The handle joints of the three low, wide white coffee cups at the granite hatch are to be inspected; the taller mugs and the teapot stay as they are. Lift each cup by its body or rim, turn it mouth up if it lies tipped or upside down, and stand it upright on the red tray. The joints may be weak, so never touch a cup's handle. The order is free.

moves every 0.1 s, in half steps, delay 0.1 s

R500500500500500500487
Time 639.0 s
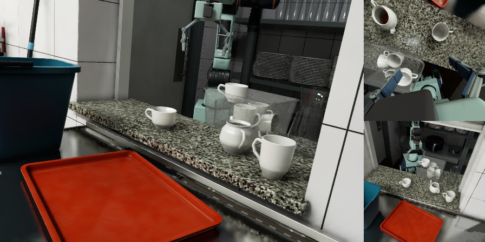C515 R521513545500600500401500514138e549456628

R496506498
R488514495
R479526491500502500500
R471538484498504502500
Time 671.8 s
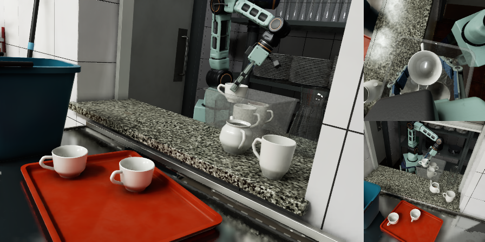C515 R560542565455588512526500597094e542457625

R500490500
R500476500
R500464500
R500458502
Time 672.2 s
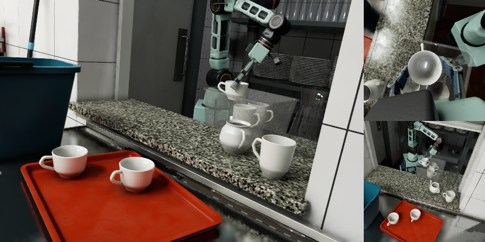C515 R560539565455588512526500597094e542457625

R500458500
R500466500
R500476502
R500488502
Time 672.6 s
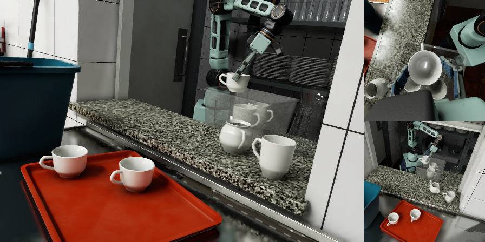C515 R560531565455588512526500597094e541457627

hold
R500498500
hold
R498498498
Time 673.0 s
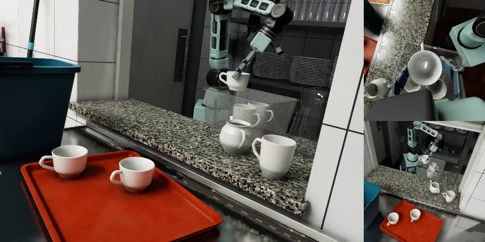C515 R560529565455588512526500597094e540457627

R491490491
R481480483
R464468466
R445462449
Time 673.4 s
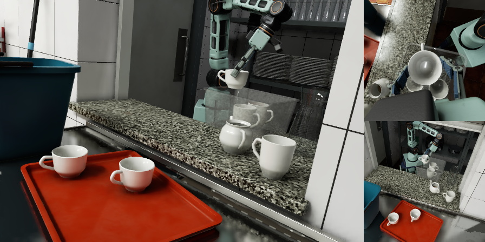C515 R557527562455588512526500597094e540457626

R426464433
R413474423500496500500
R407490416500490502500
R407506414498484502500
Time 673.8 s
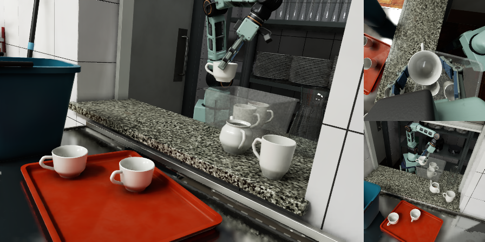C515 R540520547456589512525499597094e533460618

R407520412498474502500
R407530414498466502500
R411538416498460502500
R411544416498456502500
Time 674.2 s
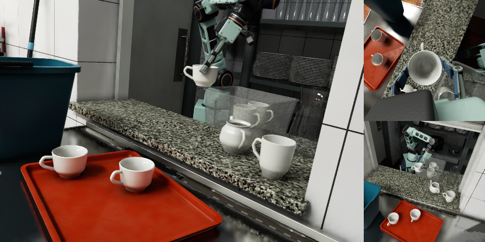C515 R520525528454588503505499600094e522467608

R413550417498454500500
R415556419498454500500
R417560421498454502500
R419562423498454502500
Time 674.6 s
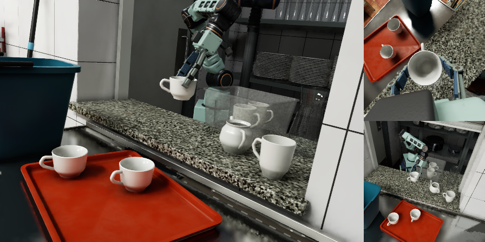C515 R501537510455589488472499596094e510475604

R421566423498454500500
R420568425496454500500
R422572425496454500500
R426574427498454500500
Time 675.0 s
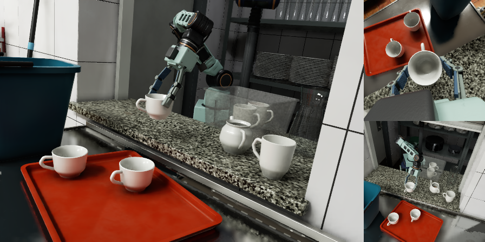C515 R484552494462589474442499581094e498486599

R428580430498454502500
R432580434496458502500
R439580442496464500500
R449582449498470500500
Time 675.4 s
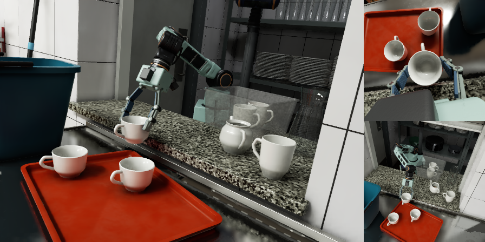C515 R469570479473589463419500559094e488503594

R466572462498480502500
R479558477496488502500
R491540489e488532497
R496526498
